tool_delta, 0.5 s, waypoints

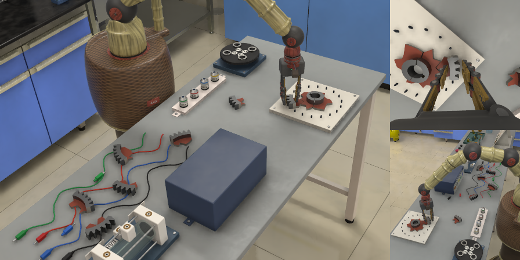R 296 1254 1764, 0 100 0, -100 0 -5, 38. Base. Camera 1304, -5 62 78, 100 7 0

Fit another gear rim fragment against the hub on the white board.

R505519468500500504528 B500500500
